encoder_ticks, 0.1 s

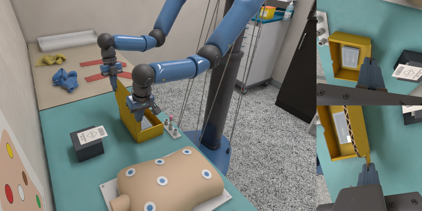R joints -6 31 76 15 -102 -72, 618 -103 172, 4 26 -97, 99 -14 0, 2. L joints 0 40 60 15 -101 -94, 653 159 174, -3 -26 -97, 99 -12 0, 2. Torso joints 814. Base. Camera 990 728 706, -49 -64 -58, -79 61 0
1980,2396,2910,2218,888,1226,2,2049,2499,2733,2222,896,976,2,814,0,0,2048

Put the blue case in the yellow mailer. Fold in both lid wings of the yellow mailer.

1974,2366,2959,2208,898,1301,0,2049,2461,2801,2224,896,1048,0,813,0,0,2048
